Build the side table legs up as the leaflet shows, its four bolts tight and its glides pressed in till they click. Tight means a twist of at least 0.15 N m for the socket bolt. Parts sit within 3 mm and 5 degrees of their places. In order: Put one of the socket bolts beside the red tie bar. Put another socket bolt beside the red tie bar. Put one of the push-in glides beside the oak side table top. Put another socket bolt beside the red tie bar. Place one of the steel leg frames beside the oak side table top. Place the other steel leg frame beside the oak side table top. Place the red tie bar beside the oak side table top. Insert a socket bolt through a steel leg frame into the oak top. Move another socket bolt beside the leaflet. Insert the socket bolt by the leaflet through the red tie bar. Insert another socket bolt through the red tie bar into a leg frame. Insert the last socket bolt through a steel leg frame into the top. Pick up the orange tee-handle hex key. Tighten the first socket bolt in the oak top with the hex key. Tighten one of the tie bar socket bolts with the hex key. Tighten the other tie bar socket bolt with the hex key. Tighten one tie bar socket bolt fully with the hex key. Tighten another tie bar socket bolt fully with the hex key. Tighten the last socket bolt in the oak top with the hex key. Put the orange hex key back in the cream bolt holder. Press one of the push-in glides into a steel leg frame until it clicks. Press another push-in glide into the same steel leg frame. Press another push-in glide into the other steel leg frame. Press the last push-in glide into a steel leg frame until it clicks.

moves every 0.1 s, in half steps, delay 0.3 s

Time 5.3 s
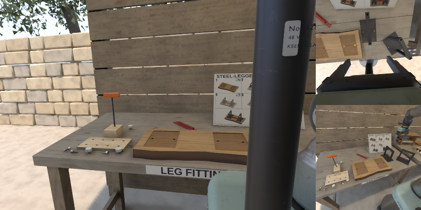C513 R608509424500600500598500479110e577431341

hold
B500500503
B500500512
B500500524
B500500536
B500500547
B500500556
B500500563
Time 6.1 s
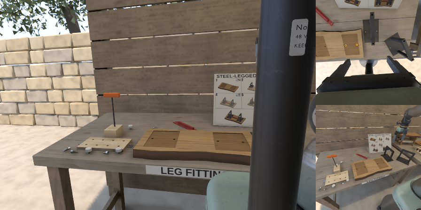C513 R600509426500600500599500485110e575431342

B500500568
B500500572
B500500575
B500500575
B500500572
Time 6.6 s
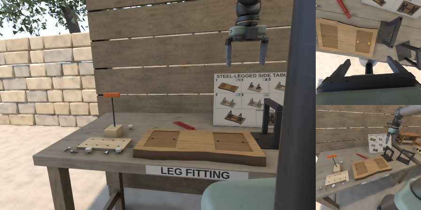C513 R571509429500600500599500510110e568431341

B500500568
B500500562
B500500554
B500500545
B500500535
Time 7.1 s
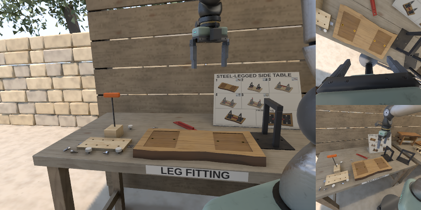C513 R540509424500600500593500537110e560431338

B500500524
B500500512
hold
hold
hold
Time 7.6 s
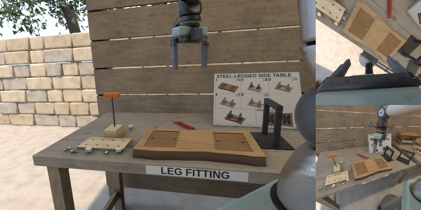C513 R526509419500600500588500548110e557431337

hold
R490506502502498501460
R478514504502494501460
R458524507504488502460
R438536510504484505460
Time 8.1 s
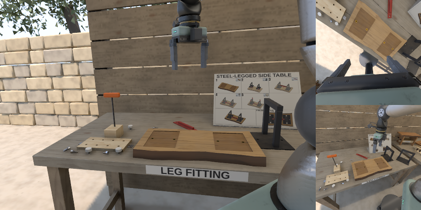C513 R526510420500600501588500548108e557431337

R418546513506480506462
R405554517508476506500
R400558517510474507500
R397560515510472507500
R394560516509472509500
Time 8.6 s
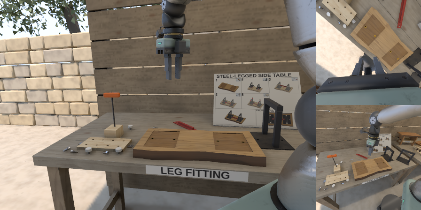C513 R507520423496600505578501562030e547434342

R396560517509472509500
R396558517508472511500
R395558514508474511500
R397560515508474511500
R396558517506472510500
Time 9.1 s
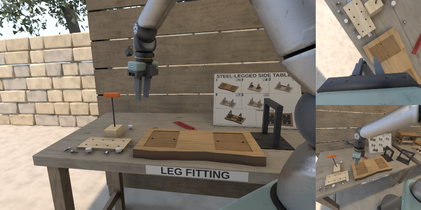C513 R478537427486598510559501581030e532442352

R396558517505472512500
R395558514505474512500e447558540
R395558514505474512500
R394560516505472512500
R396558517504472514500
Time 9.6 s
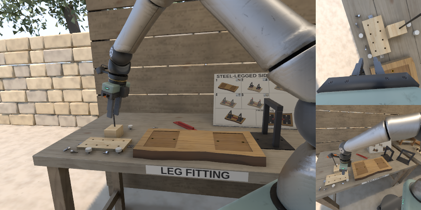C513 R449554431474596509536501593030e517457364

R398558513502474513500
R405558513503476511500
R414556513503478511500
R434546510502482510500
R455536508501488507500
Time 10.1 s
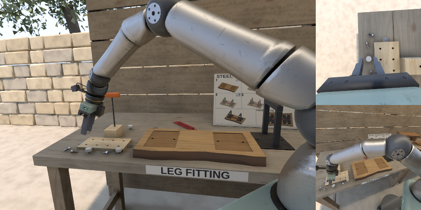C513 R420571434463593504511500599030e504480376

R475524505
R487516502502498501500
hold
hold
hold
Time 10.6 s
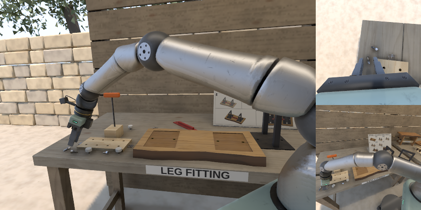C513 R409580436458591501501500600030e499496380

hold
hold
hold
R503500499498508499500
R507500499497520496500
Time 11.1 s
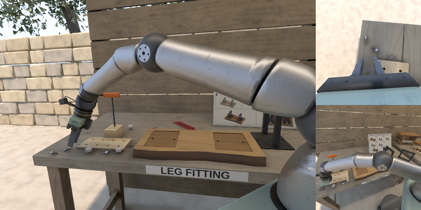C513 R409580436458591501501499600030e499496380

R512496499498538492500
R518494500495556488500
R524496497492574485500
R530496495489584483500
R527494492488588484500
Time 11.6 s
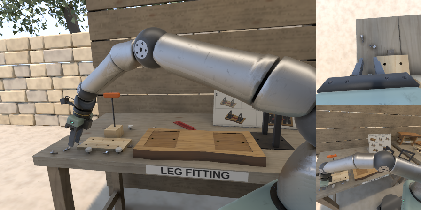C513 R412579436465593509529502596030e496492375

R524496488485592485500
R518498480482596488500
R511502472478596490500
R503504465478594495500
R496506461478594499500
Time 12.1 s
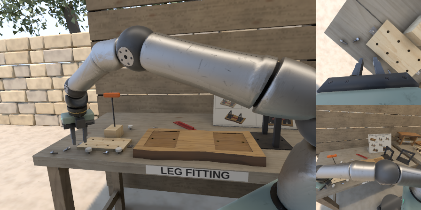C513 R419578433491598515592502539030e488496365

R489506458477592506500
R484506462476592510500e496506498
R476504473475588516500
R463506489475582525500
R451504510477574535500
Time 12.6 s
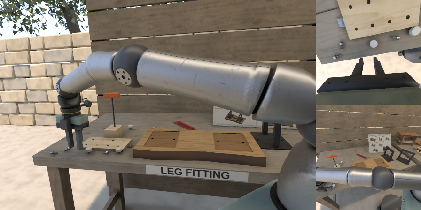C513 R417579422495600497588503452030e486504365

R443502526477566542500
R436502539479560548500
R434500547481556549500
R442498546484550546500
R452500540488542539500
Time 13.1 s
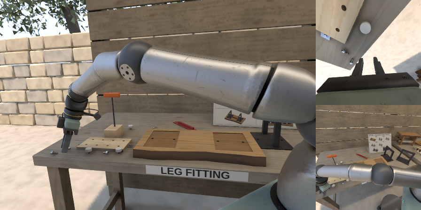C513 R403580425457590489535506406030e490502371

R465498527492530528500
R480500516496518516500
R491498509498508508500
hold
hold
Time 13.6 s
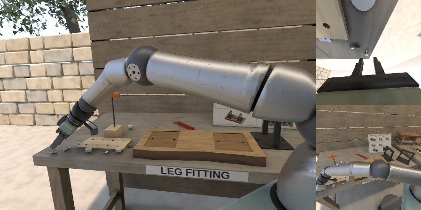C513 R391580434430571500499500400030e493504376

hold
R496510500
R491520500500502500500
R487532502501506498500
R486536501503506499500
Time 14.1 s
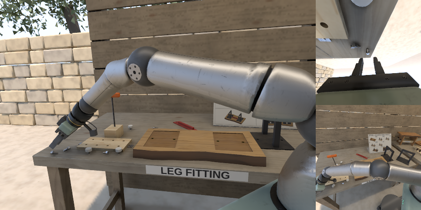C513 R391581435429570501498500400030e493505376

R491528500
R497514501
R499506502
hold
hold
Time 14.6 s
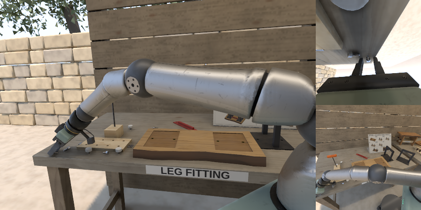C513 R388588435429571504495500400030e491512376

R500502500500502500470
hold
R500502500500500500500
hold
hold
hold
